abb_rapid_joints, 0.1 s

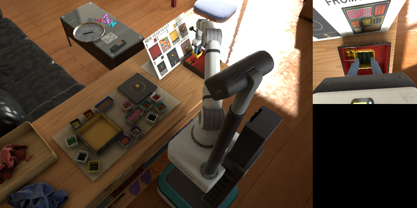R joints 47 57 65 0 58 -48, 533 -504 104, 0 0 -100, 1 -100 0, 34. Torso joints 494. Base. Camera -212 643 1308, 42 -41 -81, -70 -71 0
MoveAbsJ [46.8,57.0,64.8,0.0,57.9,-47.5], vmax, fine, tool0;
g_MoveTo 34.1;
Set_torso [493.8];
Set_base [0.0,0.0,0.0];

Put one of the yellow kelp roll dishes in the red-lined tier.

MoveAbsJ [46.7,57.3,64.8,0.0,57.5,-47.4], vmax, fine, tool0;
g_MoveTo 38.4;
